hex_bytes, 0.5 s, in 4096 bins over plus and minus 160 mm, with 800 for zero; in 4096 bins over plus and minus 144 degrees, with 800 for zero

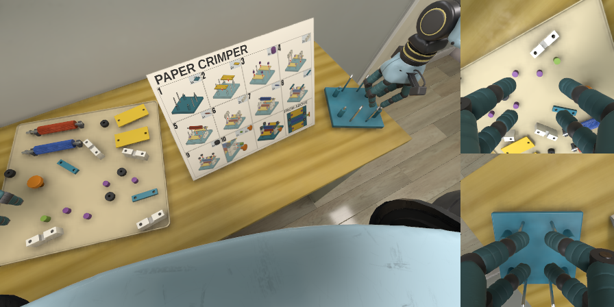R 405 479 414, 0 100 0, -100 0 2, 14, tips 19 -15 131, 19 15 131, -19 15 131, -19 -15 131. L -430 407 98, 0 100 0, -96 0 26, 40, tips 19 28 131, 19 -28 131, -19 -28 131, -19 28 131. Base. Head -13 63. Camera 601, 0 89 45, 100 0 0

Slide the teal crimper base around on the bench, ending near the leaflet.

830809A43800800800E04800800800800800800800800800800800800800800800800800800A43800800800800800800800800800800800800800800800800800
